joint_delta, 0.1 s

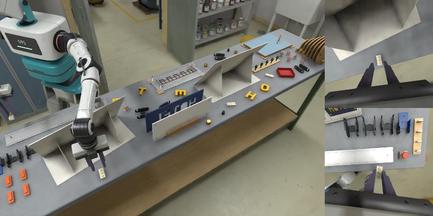R joints 105 2 -102 85 -74 80 39, 425 54 113, 0 0 -100, 64 -77 0, 21. L joints 102 53 -128 33 -62 82 19, 512 617 81, 0 0 -100, -69 72 0, 36. Torso joints 380. Base. Camera 876 1053 940, -65 -25 -71, -35 94 -1

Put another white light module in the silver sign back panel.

R500500500500500500500479 L447505546498482474509500 B500500500
